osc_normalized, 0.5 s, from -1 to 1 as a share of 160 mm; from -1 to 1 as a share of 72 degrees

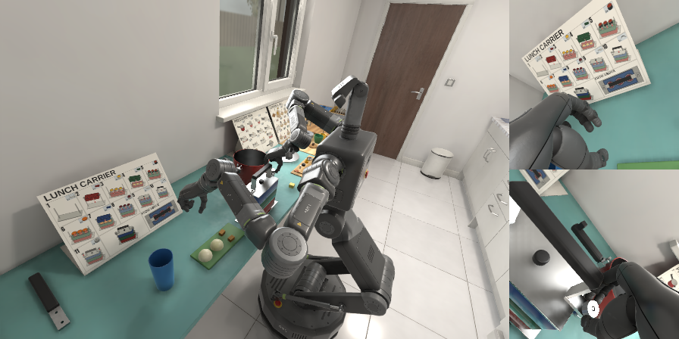R 299 48 194, 4 -17 -99, 98 20 0, 22, tips 15 28 124, 24 63 126, 6 65 125, -10 43 56, -22 42 51. L 379 480 193, 0 1 -100, -94 -34 0, 32, tips 14 -23 124, 24 -70 125, 6 -70 125, -10 -41 66, -22 -39 59. Base. Camera -121 924 764, 44 -74 -51, -83 -55 9

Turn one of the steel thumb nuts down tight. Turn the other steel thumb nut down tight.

[0.005, -0.003, 0.105, 0.000, 0.000, 0.000, 0.32, 0.005, -0.030, -0.001, -0.001, 0.035, -0.001, 0.000, 0.032, 0.001, 0.002, -0.015, 0.052, -0.003, -0.007, 0.026, 0.000, 0.000, 0.000, 0.000, 0.000, 0.000, 0.33, 0.000, 0.000, 0.000, 0.000, 0.000, 0.000, 0.000, 0.000, 0.000, 0.000, 0.000, 0.000, 0.000, 0.000, 0.000, 0.000, 0.000, 0.000]
